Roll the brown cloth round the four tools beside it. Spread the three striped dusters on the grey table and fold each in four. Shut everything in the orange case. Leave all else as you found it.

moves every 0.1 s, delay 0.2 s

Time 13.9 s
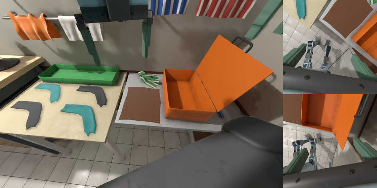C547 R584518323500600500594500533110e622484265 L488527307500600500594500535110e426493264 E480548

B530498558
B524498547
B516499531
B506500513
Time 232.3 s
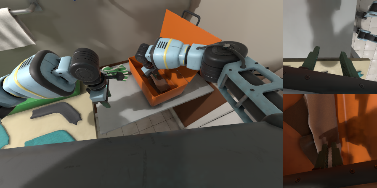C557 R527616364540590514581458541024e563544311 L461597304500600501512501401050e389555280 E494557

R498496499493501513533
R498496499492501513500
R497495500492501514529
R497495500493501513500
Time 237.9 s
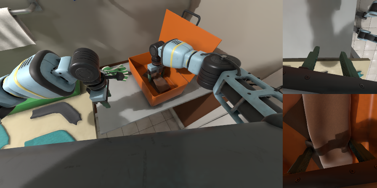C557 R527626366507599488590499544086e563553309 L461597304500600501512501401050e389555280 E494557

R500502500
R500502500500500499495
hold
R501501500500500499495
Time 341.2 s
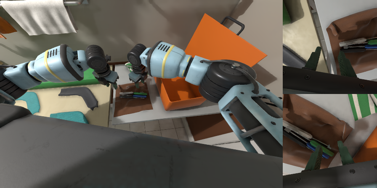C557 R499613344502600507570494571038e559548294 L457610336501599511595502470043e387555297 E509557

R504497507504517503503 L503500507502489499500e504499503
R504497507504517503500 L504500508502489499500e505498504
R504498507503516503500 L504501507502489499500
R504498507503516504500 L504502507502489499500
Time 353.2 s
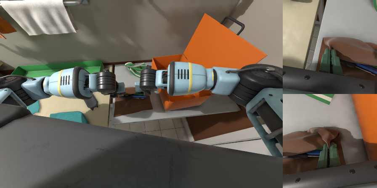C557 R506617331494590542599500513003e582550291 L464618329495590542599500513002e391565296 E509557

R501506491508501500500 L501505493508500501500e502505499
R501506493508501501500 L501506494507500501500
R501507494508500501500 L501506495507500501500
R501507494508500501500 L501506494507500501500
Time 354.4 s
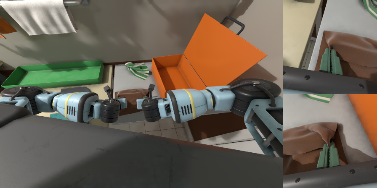C557 R507624323492572569599500513003e584560288 L465625323492572569599499513002e394574293 E509557

Re499498501
L500500500501500500500
hold
hold
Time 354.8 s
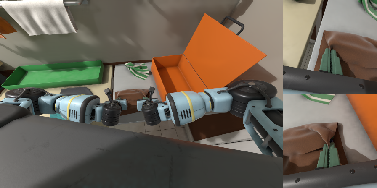C557 R507625323491570571599500513003e583561288 L465625323491570571599499513002e395575292 E509557

hold
R500500502 L499501501
R499500505 L499501502
R499500506 L500500502
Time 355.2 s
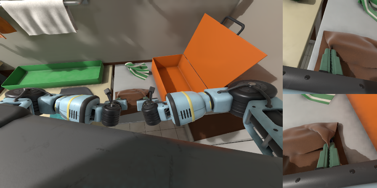C557 R507625324491570571599500512003e583561288 L465625323491569571599499513002e394575292 E509557

R500500507 L500500502500500501500
R499500507 L500500502
R499501507
R499501507500499499500 L499500502
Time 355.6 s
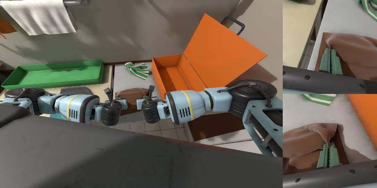C557 R506625326491570571599500512003e583560288 L465625324491569571599500513002e395575293 E509557

R499500507
R499500507 L500500502
R500500507 L500501502
R500500506 L500501502499500500500e501496503
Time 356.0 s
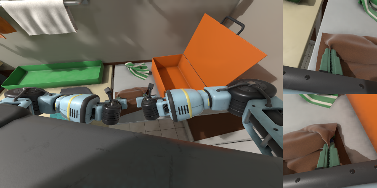C557 R506625329491570571599499513003e582560288 L465625325491569571599500513002e394575293 E509557

R500500505
L499500501
hold
hold
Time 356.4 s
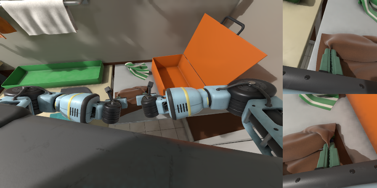C557 R506625332491570571599499513003e582560288 L465626325491570571599500513002e394574293 E509557

hold
R500501501500500500510 L500500500500500500510
R500501501500500500505 L500500500500500500505
R500500500500500500509 L500500500500500500506
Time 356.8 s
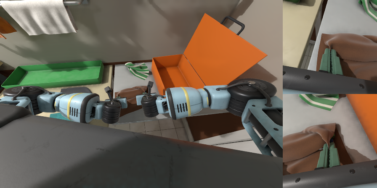C557 R506625332491570571599500514003e582560288 L464626325491570571599500513003e394574293 E509557

R500499499
hold
hold
R500499499500500500504 L500498499500500500504
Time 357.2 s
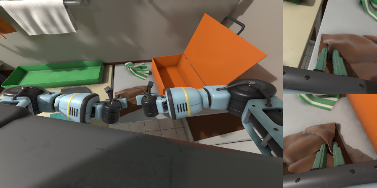C557 R506625332491570571599499514016e582560288 L464626325491570571599500513015e394574293 E509557

R500495497 L501495496
R501491495e501492502 L501492495
R501489494499500500500 L501489494
R501489495498500500503 L500488494498500500503
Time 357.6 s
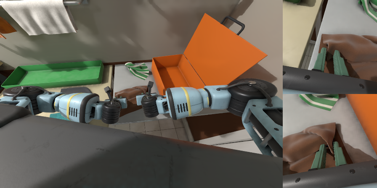C557 R506624331491570571599500514020e583558289 L465624324491570571599500513019e394574293 E509557

R500489498494500499500 L500488497494500500500
R500489503489500499500 L500489501490500499500
R500490507486501498500 L500490504487500498500
R500491507484501498500e496481505 L499490504485499498500
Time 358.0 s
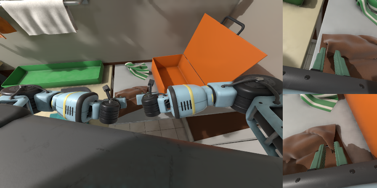C557 R506619329491574567599499514023e583554290 L465619323491574567599501513022e393571294 E509557

R499490507484500498500 L499489505484500498500
R499489507484500499500 L499489505484500498500e496483505
R500490507484500499500 L499489504485500498500
R500490506485500498500 L499489504486500498500
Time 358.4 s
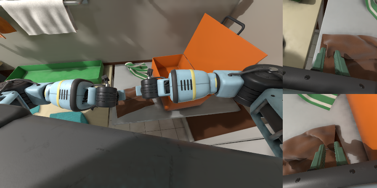C557 R506615333494587548599500513023e581547291 L464614324493587549599500513022e391564296 E509557

R500492505488500498500 L500492503488500498500
R499494503492500499500 L500495502492500499500
L500497501
R501500500499500500500 L500499500499500500500
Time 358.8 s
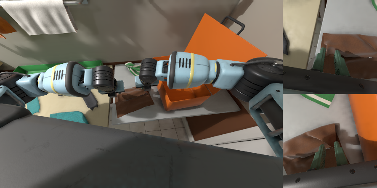C557 R506611335496595531599500513023e578544292 L464611326496595531599500513022e391561297 E509557

L500500500
R500500500
R500500499 L500500499
R501501496499499500500 L502501495499499500500
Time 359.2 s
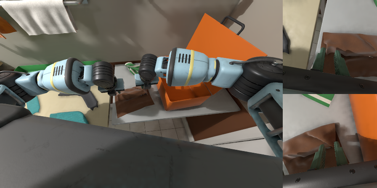C557 R506610336496596529599500513023e578544292 L464610326496595529599500513022e391561297 E509557

R503502492497498499507 L503502489497498499507
R505504487494496499500e504498499 L506504482494496498500
R507505483492495499506 L507505476492495498509
R508505480492495498500 L508506473491495498500
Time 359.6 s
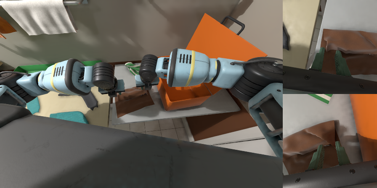C557 R507611332496597524599500516030e579544292 L466611322496597525599499516029e392562297 E509557

R508506478491494498506 L509506471491495498505
R508506478491494498500 L509506470491495498500
R508506478491495498504 L508506471491495498505e506507501
R507507480491495498500 L508507474491495498500e505506501
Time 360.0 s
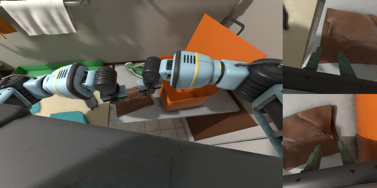C557 R511614323497599512597500524041e583545291 L469614309498599512597499524040e394566297 E509557

R506508483493496498500 L507508477493495499500
R505510487495497499500 L506510483495497499500
R504512491 L504512488497499499500
R502513495e500503499 L502513493
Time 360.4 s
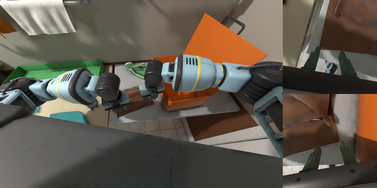C557 R513617315499600501595500530045e585547290 L472617299500600501595500530045e396569297 E509557

R501512496 L501512495
R500508498 L501509497
R501506498 L501506498
hold
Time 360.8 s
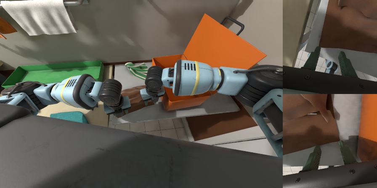C557 R514622314499600500595500530045e585549290 L473622297500600500595500530045e397572296 E509557

hold
hold
hold
R500503500 L499503501500497500500
R499506499499501499500 L499506501500495500500
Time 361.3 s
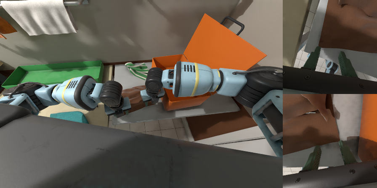C557 R514623313499600500595500530045e585550290 L473623297500600500595500530045e397572296 E509557

R499508498499502499500 L498508502500494500500
R499508498500503500500 L498509502500494500500
R500508498500503500500 L499508502500494500500
R500507499 L499507501500495500500
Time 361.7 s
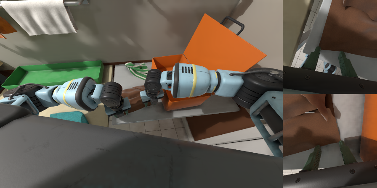C557 R514626313500600500596500528045e584551290 L472626298500600500592500538045e396574294 E509557

L499504501500497500500
hold
hold
hold
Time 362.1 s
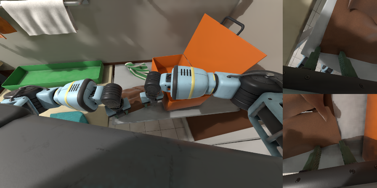C557 R514627313500600500596500526045e584553290 L472628298500600500590500543045e396575294 E509557

R500501500
R500502500 L500502500
R500503499 L500503500
R500504500 L500503500
R500504500 L500503500
R500505500
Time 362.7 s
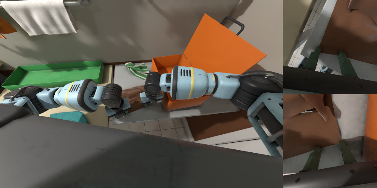C557 R514628313500600500596500526045e584553290 L472628298500600500590500543045e396575293 E509557

hold
R501504500
R500503499500501499494 L501503500500500500494
R499503499 L502503500
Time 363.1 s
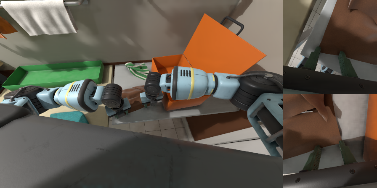C557 R514628313499600500596501527045e584553290 L472628298500600500590500543045e396575294 E509557

R499503499499500499494 L502503501500500500490
R498503499 L502503501
R498503499500500499494 L502503501499500500495
R498504499 L502503501
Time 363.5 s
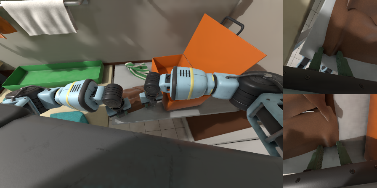C557 R513628313500600499597500526033e583553290 L473628298500600501590500543032e397575294 E509557

R499504499500500499495 L502502501500500500494
R498503499 L503503501
R499503499499500499494 L502503501500500500494
R498504499 L502503501
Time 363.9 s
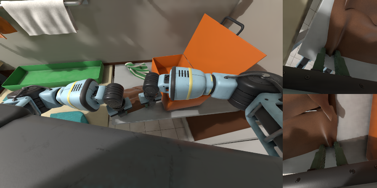C557 R512628312500600500596500526022e582554290 L474628299500600500590500543022e398576294 E509557

R498504499500501500494 L502503501499500500494
R498503499 L503503502
R499503499499500499497 L502503502500500500496
R498504499 L502503501
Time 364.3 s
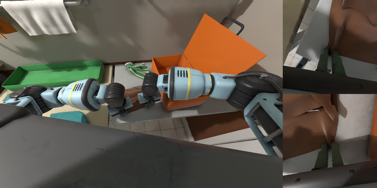C557 R511628312500600500597500526011e582554290 L475628299500600500590500543010e399576295 E509557

R497504499 L502503501
R497504499500500500500 L502503501
R498503499500500500495 L502503501
hold
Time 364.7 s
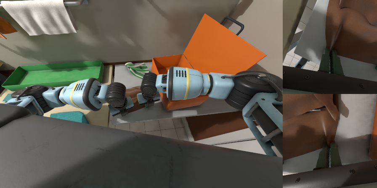C557 R510628312500600500597500526006e580554291 L476628300500600500590500543004e400576295 E509557

hold
hold
hold
hold
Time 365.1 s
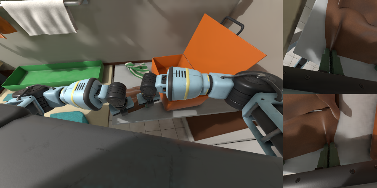C557 R510628312500600500597500526002e580554291 L476628300500600500590500543004e400576295 E509557

hold
hold
hold
hold
hold
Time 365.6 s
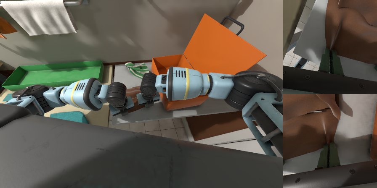C557 R510628312500600500597500526002e580554291 L476628300500600500590500543004e400576295 E509557

R500503498499501500500 L500502499500501500500
R500502495 L500501498500503500500
R500500492500502500500 L500499497499505500495
R500499491500503500500 L499498496499506500500
R500497491500503500500 L499496496500507500500
R500496490500503500500 L499496497500507500500
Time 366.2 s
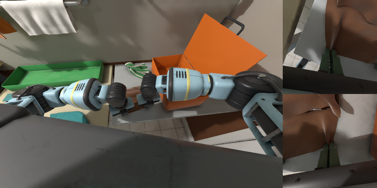C557 R510628309500600500597500524002e581554290 L476628299500600500592500538003e400576295 E509557

R500496490500503500500 L499496497500507500500
R500496491499503500500 L499496497500507499500
R500495494 L500494498500506499500
R499494497500501500500 L500493501500504500500
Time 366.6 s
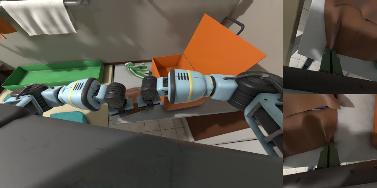C557 R510627305500600500598500520002e582554290 L476626297500600500596500528002e399575296 E509557

R499493502 L499491504499503500500
R499491506500501500500 L499490507499502500500
R499490507 L498489509
R499490507 L498489509
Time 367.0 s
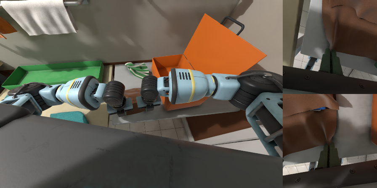C557 R509624305500600499598500518002e582552290 L475623298500600499597500523002e399572297 E509557

R498490508 L498489509500501500500
R498491508 L499489508
R499493506 L499491507
R500495504 L499494505
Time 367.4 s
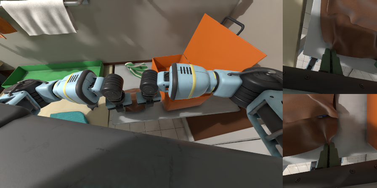C557 R509619308500600499598500518002e582550291 L474618302500600499598500521002e398570298 E509557

hold
R500499501
hold
hold
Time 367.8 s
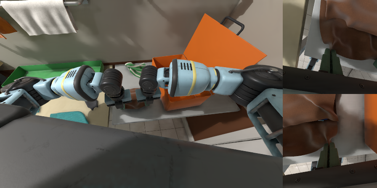C557 R509617310500600499598500518002e581549291 L474616304500600499598500521002e398569298 E509557

R500499503499500500500 L500499503500501500500
R499499506 L499499506499501500500
R499498510498501500500 L498497511498501500500
R498497512497501500500 L497496515498502500500
R498496514497500500500e492495503 L498496516497502499500
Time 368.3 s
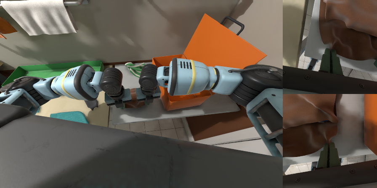C557 R508617311500600498598500518002e580549291 L474615306500600498598500520002e398568299 E509557

R498496514497500500500 L498496516497502499500
R499496515497501500500 L497496516497502500500
R499496515497501499500 L497496517497502500500e501492504
R498497514 L497497516497501499500
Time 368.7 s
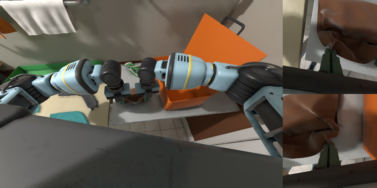C557 R508615318500600494599501517002e577548292 L473613313501600494598500518002e398566300 E509557

R498498514498500500500 L497499515497501499500
R498501513498501500500 L498502514496501499500
R498504512498501500500 L499504514495501499500
R498505511 L498506514495501499500
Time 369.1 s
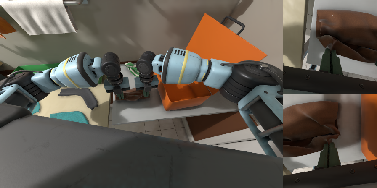C557 R507614324501599490599501516002e572548293 L472613319502599489599500516002e399564301 E509557

R499505511499500500500 L498506512495500499500
R499505512499500499500 L498506512495500499500
R498505511499500499500 L498506512494501500500
R498505511499500500500 L498506513494501500500
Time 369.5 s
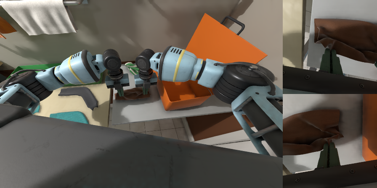C557 R506616329501599488599501515002e567549293 L471615325503598481599500515002e401565302 E509557

R498505511498501500500 L499506512495500499500
R498505510 L499506511495500499500
R498505508499500500500 L498507509495500499500
R499506507 L499506507495500499500
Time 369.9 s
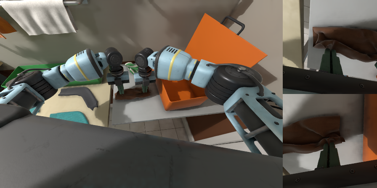C557 R505618334502599485599500515002e561551293 L470618330504596473599500515002e405566303 E509557

R499506506499500500500 L499507506496500499500
R499505505 L499507506496500499500
R499505505499500500500 L499507506495500499500
R499506505 L499506506495500500500
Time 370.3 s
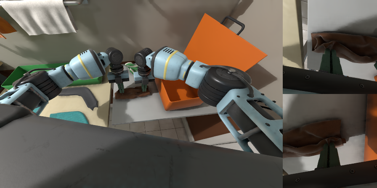C557 R505621337502599484599501515002e557552293 L469620333505594466599500515002e408567304 E509557

R499506505499500500500 L499506505495500500500
R499504504 L499505504
R499503503 L499504503498501500500
hold
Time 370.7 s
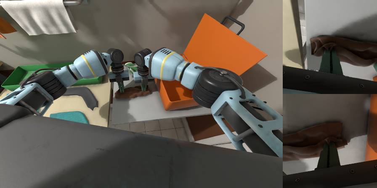C557 R504623340502599483599501515002e553554293 L469623336506591459599500515002e412567305 E509557

L500504500499500500500
hold
hold
R500501502 L499502501501500500500
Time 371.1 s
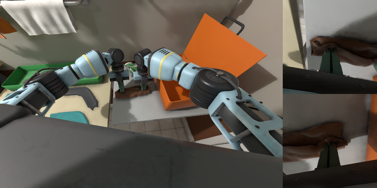C557 R504623340502599483599501515002e552554293 L469623337506590457599500514002e413567306 E509557

R500499503501500500500 L499500501
R500496503503500500500 L499497502502500501500
R500494504505500500500 L499495503502500501500
R499495506505500501500 L500494504
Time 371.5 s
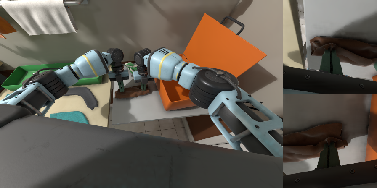C557 R504622341502599484599500515002e553553293 L469622337506590458599500514002e412567305 E509557

R499497509504500501500 L499496506
R499499511504500501500 L499498508500499500500
R498500512504499501500 L499500510499499500500
R498500512504499501500 L499500510499499500500
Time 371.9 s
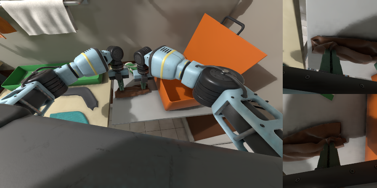C557 R504620344501600491599500515002e554552293 L469621339506591459599500515002e413566306 E509557

R498500511504499500500 L499500509499499500500
R499501510504499500500 L499501508499499500500
R499503510504500501500 L499502508499499499500
R499505508503500501500 L499504506498499499500
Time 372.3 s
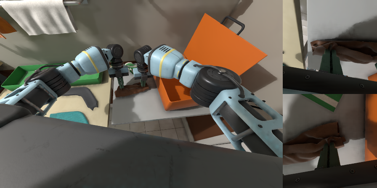C557 R503620349500600496599500517002e551552293 L468621343507590458599501516002e416565307 E509557

R498505506502499500500 L500506505
R498506505502499500500 L499507504498500500500
R499506505503499500500 L499506503498499500500
R500505504 L500504503498499500500
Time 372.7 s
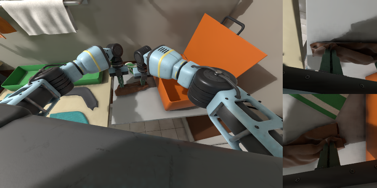C557 R502622352500600500598500518002e549553292 L468622346508589456598500518002e420565308 E509557

R500505503 L500504503
hold
R500505501501500500500
hold
